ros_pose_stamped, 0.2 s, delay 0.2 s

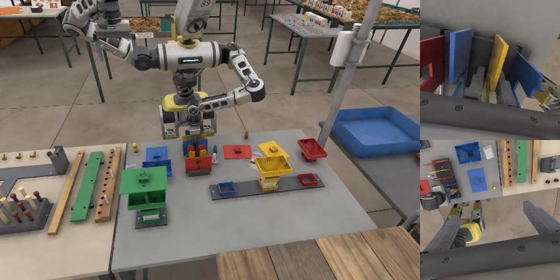R 301 -301 1317, 0 0 -100, 0 -100 0, 110. L 282 -18 851, -1 0 -100, -100 7 1, 20. Base. Camera 1273 -194 1651, -76 20 -61, 23 97 3
right_pose: {position: {x: 0.3006, y: -0.3006, z: 1.3170}, orientation: {x: 1.000, y: -0.001, z: 0.001, w: 0.000}}
right_gripper: {position: 0.1100}
left_pose: {position: {x: 0.2819, y: -0.0180, z: 0.8510}, orientation: {x: 0.681, y: -0.732, z: -0.004, w: 0.003}}
left_gripper: {position: 0.0202}
base: {forward: 0.0000, left: 0.0000, turn_left: 0.000}

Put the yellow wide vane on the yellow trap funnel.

left_pose: {position: {x: 0.2820, y: -0.0182, z: 0.8513}, orientation: {x: 0.681, y: -0.732, z: -0.002, w: -0.001}}
left_gripper: {position: 0.0014}
